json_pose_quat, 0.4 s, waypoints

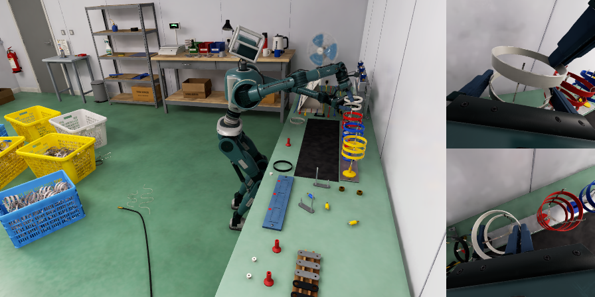R 683 -150 262, 42 -24 -87, -42 -91 4, 4. L 712 -109 201, 76 -64 -9, -64 -77 2, 110. Base. Camera 81 -1915 887, -10 88 -47, 99 8 -6
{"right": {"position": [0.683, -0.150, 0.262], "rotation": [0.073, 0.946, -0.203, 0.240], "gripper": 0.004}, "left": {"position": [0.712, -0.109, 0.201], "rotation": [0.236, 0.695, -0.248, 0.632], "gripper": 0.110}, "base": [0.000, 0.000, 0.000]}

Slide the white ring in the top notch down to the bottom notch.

{"right": {"gripper": 0.000}, "left": {"position": [0.714, -0.110, 0.201], "rotation": [0.235, 0.696, -0.247, 0.632], "gripper": 0.100}}
